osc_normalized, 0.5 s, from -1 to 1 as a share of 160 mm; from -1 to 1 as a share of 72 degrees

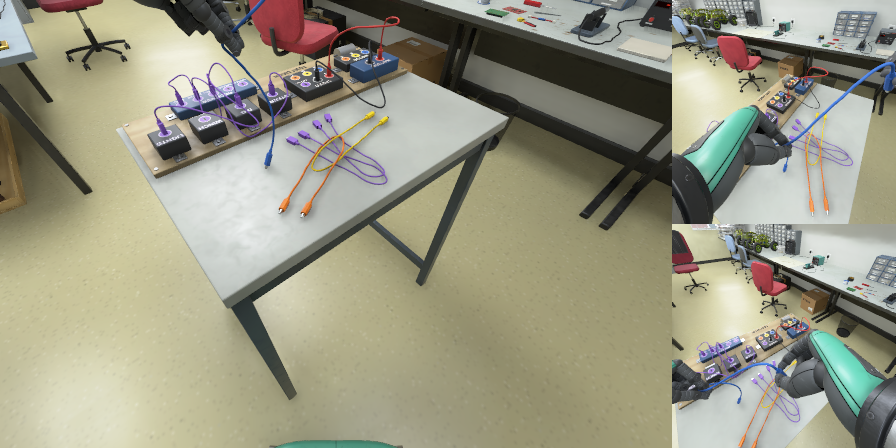R 626 -30 337, 15 55 -82, 97 -25 1, 0, tips 13 36 124, 16 58 126, 7 45 63, -10 43 56, -22 42 51. L 613 138 245, 2 -55 -83, -100 -1 -1, 0, tips 12 -42 125, 17 -49 125, 6 -45 63, -10 -43 56, -22 -42 51. Base. Head 0 40. Camera 162 0 401, 64 0 -77, 0 -100 0

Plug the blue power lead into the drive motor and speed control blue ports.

[-0.078, 0.362, 0.200, 0.003, 0.001, 0.000, 1.00, 0.000, 0.000, 0.000, 0.000, 0.000, 0.000, 0.000, 0.000, 0.000, 0.000, 0.000, 0.000, 0.000, 0.000, 0.000, -0.040, 0.143, -0.407, 0.000, 0.000, 0.000, 1.00, 0.000, 0.000, 0.000, 0.000, 0.000, 0.000, 0.000, 0.000, 0.000, 0.000, 0.000, 0.000, 0.000, 0.000, 0.000, 0.000, 0.000, 0.000, 0.000, 0.000]
